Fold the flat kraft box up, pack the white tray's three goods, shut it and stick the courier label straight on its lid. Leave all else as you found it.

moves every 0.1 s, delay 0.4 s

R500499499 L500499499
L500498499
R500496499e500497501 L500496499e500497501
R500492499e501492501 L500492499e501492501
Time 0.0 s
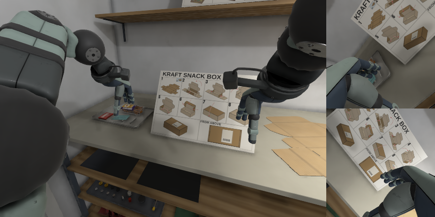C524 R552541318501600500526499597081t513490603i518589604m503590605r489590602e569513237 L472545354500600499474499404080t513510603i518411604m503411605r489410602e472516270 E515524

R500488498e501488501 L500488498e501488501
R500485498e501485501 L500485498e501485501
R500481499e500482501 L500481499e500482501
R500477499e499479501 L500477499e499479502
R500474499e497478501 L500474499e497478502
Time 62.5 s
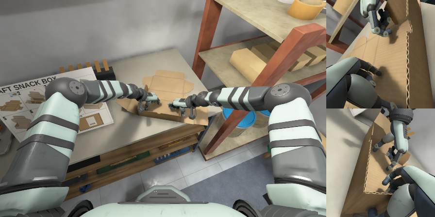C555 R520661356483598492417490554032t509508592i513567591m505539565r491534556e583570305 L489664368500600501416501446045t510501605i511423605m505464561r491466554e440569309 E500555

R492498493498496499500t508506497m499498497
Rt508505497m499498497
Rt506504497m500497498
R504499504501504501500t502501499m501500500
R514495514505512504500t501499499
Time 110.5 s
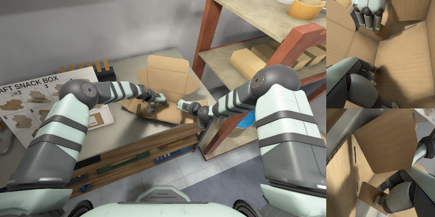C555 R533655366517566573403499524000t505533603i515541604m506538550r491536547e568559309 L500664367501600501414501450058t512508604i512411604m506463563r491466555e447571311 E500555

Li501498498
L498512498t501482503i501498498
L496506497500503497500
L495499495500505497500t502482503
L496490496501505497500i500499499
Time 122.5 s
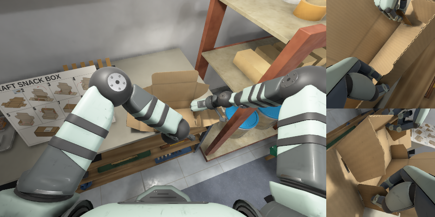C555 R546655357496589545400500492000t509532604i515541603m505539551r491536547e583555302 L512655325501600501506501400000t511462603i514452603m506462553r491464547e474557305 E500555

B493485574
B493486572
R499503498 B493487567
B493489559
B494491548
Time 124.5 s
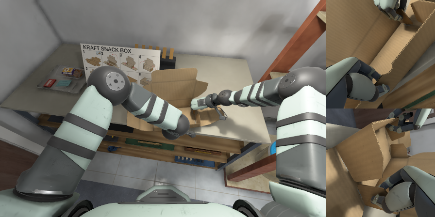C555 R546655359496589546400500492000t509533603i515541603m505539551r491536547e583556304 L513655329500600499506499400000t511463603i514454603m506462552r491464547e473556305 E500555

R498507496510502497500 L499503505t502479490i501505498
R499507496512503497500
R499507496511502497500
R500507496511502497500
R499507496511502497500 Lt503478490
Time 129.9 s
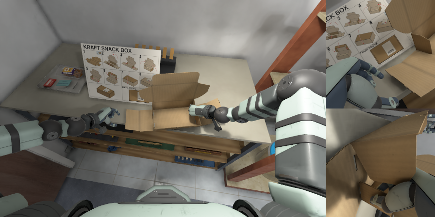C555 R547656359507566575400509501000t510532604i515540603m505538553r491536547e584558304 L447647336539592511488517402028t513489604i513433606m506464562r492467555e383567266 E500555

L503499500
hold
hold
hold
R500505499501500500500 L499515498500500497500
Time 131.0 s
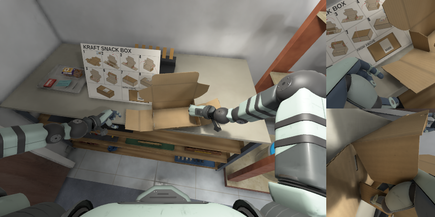C555 R546656359507564576400509502000t510532604i515540603m505538553r491536547e584559304 L447653336542590511489517402028t513489604i513433606m506464562r492467555e384570269 E500555

L514479502504507499500e499495499
L512475502505508500500e498491498
L514474502507511500500e500490501
L516475503508514500500e502493503
L518477504509516499500e504494507
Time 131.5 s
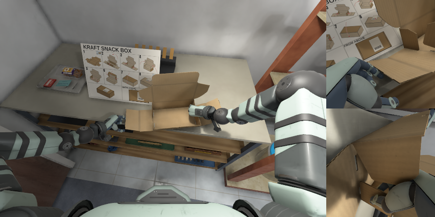C555 R546656359507564577400509502000t510532604i515540603m505538553r491536547e584559304 L453661337554583511483524404028t513489604i513433606m506464562r492467555e388577275 E500555

L519478505510517499500
L517480504510516499500
L511487503506510499500
hold
hold
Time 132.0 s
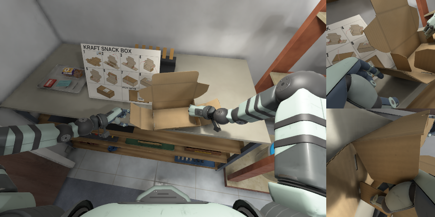C555 R546656359507564577400509502000t510532604i515540603m505538553r491536547e584560304 L460650338556582510466534412028t513489604i513433606m506464562r492467555e388573276 E500555

hold
hold
hold
L499500499
hold
hold
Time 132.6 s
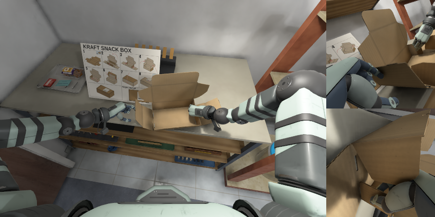C555 R546656359507564577400509502000t510532604i515540603m505538553r491536547e584559304 L466643340559580508452544424028t513489604i513433606m506464562r492467555e390571278 E500555

hold
L490505496495491501500
L479509492490482502500
L473508489488478504500
L474502490488479507500
L483488491490484514500
L496475490493491521500
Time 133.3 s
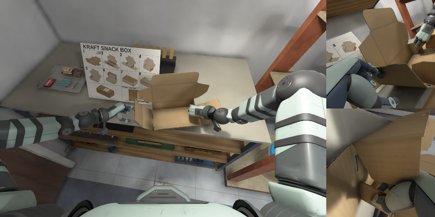C555 R546656359507564577400509502000t510532604i515540603m505538553r491536547e584559304 L464644339558581509455541421028t513489604i513433606m506464562r492467555e389571277 E500555

L519474486494496523500e512467516
R501505499498499500500 L539480481495498521500e532460543
R501504500494497502500 L549485479495499519500e555451560
R502504500488496503500 L550486480495499517500e573452561
R502503500485495503500 L550490484496499515500e589459554
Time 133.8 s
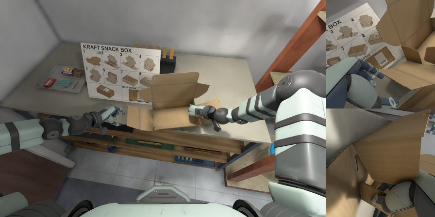C555 R546656359507564577400509502000t510532604i515540603m505538553r491536547e584559304 L454641334539592509478519404028t513489604i513433606m506464562r492467555e384563267 E500555

R502503501485495502500 L551493489497499512500
R502504501485495502500 L552501497498499508500e590478527
R501503501485495502500 L552508504e574495517
R500504500489496502500 L552512508e560508513
L549513509e551515510
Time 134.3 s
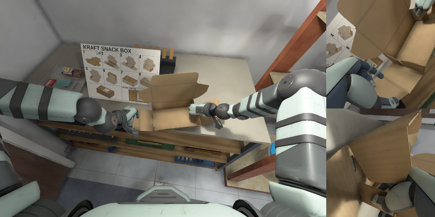C555 R546656359501573568400505496000t510532604i515540603m505538553r491536547e583558304 L476633324507600502476504403028t513489604i513433606m506464562r492467555e413542293 E500555

L540517508
L527523506
L514528506
L503530505
L498525507
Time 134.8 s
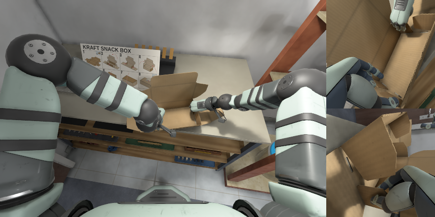C555 R546656359494584554401500489000t510532604i515539603m505539552r491536547e583558304 L503637326500600500476500403028t513489604i513433606m506464562r492467555e452539303 E500555

L497519509
L498510511
L498503512
L497499513
Rt512532482i506476483 L497499513
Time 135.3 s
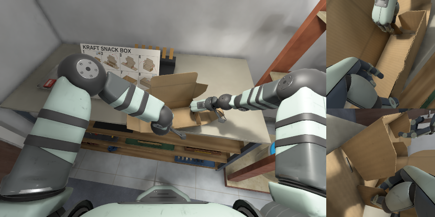C555 R546656359494584554401500490000t510532604i515539603m505539552r491536547e583558304 L510650329500600500476500403028t513489604i513433606m506464562r492467555e461551306 E500555

L498500508t500498501
hold
hold
Lt501495500
R500505498499500499500 L499499500
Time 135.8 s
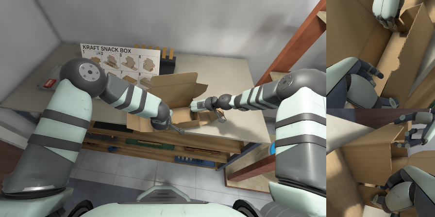C555 R546656359494584554401500490000t510532604i515540603m505539552r491536547e583558304 L510654336500600500476500403030t512491604i513433606m506464562r492467555e459553307 E500555

R500505498503501498500 Lt501495500
R500506497507502498500 Lt501495499
R500506496510502498500 Lt501495499
R500506496510502497500 Lt501495499
R500507496510503497500
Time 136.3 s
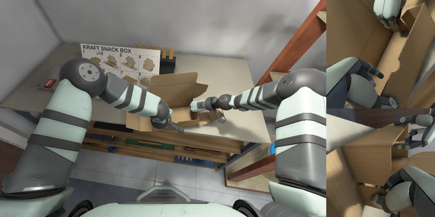C555 R546656359495583555400501490000t510532604i515540603m505539552r491536547e583558304 L510654337500600500476500403030t512491605i513433606m506464562r492467555e459553307 E500555

R499507496511503497500
R500507496511503497500
R500507496510502497500 Lt500498500
R500506497506502498500
R500506497
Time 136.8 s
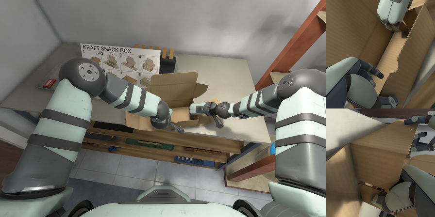C555 R546656359501573569400505495000t510532604i515540603m505538553r491536547e583558303 L510654337500600500476500403027t513488604i513433606m506464562r492467555e459553307 E500555

Lt500499500
hold
R500506497500499499500
R499506498501499500500e503509500
R498506498502500500500e503510500 Lt500499500
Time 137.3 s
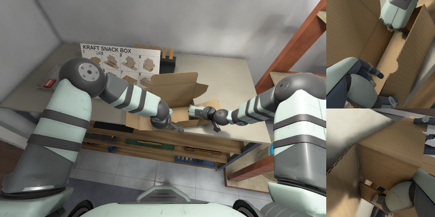C555 R546657359506561579400508501000t510532604i515540603m505538553r491536547e583561304 L510654337500600500476500403027t513488604i513433606m506464562r492467555e459553307 E500555

L500499496
L499497493t500500501
L499490492t500501500
L499482493
L498474495
L496468496e489479494
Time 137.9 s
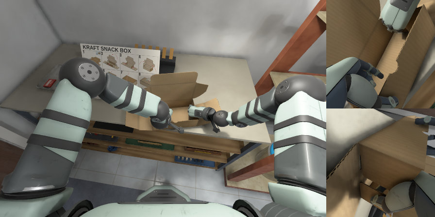C555 R545656359506559581400508501000t510532604i515539603m505538553r491536547e584562304 L510653336500600500476500403027t513488604i513433606m506464562r492467555e459553307 E500555

L484470497
L468476497
L455483497
L449488497
L447492497
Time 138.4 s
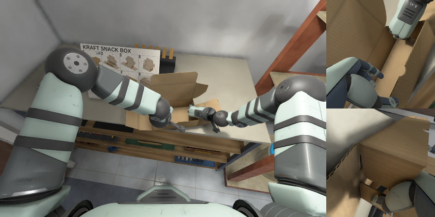C555 R545656359506559581400508501000t510532604i515539603m505538553r491536547e584562304 L509643333500600500476500403028t513489604i513433606m506464562r492467555e457545305 E500555

L446493498500500499500e439499482
L446498499500499496500e430510477
L446504500501498492500
L447513503503497486500
L450520505504496481500
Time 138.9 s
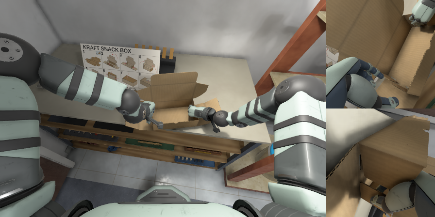C555 R545656359506559581400508502000t510532604i515539603m505538553r491536547e585562304 L487634332500600500476500403028t513489604i513433606m506464562r492467555e434536299 E500555

L451526506505495479500
L455530506505495478500
L470534504505497481500
R501506499 L487536503504499484500
Rt513533482i506477484 L505530503504503488500
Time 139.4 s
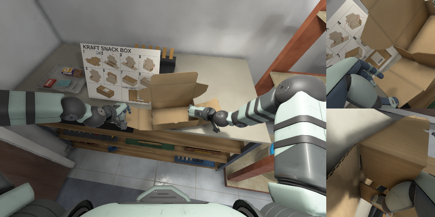C555 R545656359506559581400508502000t510532604i515539603m505538553r491536547e585562304 L460638333519598504482508402028t513489604i513433606m506464562r492467555e395551281 E500555

L517520503504506491500
L522502503505508494500
L521485503506510497500
L520476503509514499500
L520476504511518500500
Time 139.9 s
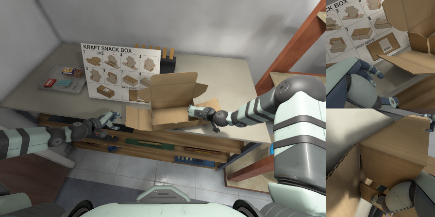C555 R545656359506559581400508501000t510532604i515539603m505538553r491536547e585562304 L449655336549587512489519402028t513489604i513433606m506464562r492467555e385571271 E500555

L520477505512520499500
L521478506513521498500
L514486504509514499500
hold
L501499499500501500500
